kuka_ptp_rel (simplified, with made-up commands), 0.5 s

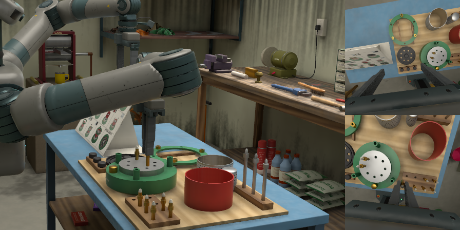R joints 112 35 -100 122 -72 84 -96, 482 -130 168, 0 -1 -100, 1 -100 1, 15. L joints 131 44 -107 101 -60 97 -125, 546 261 325, 0 0 -100, 0 -100 0, 128. Torso joints 625. Base. Camera -116 -1632 646, 40 89 -22, 92 -40 4

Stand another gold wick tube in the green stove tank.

R: PTP_REL {A1 -0.01, A2 -14.44, A3 1.57, A4 -8.06, A5 1.76, A6 -1.63, A7 6.09}
R: GRIP(7.8)
L: PTP_REL {A1 -0.07, A2 0.04, A3 -0.04, A4 0.13, A5 -0.07, A6 -0.12, A7 0.05}
SET_torso({t1 1.2})
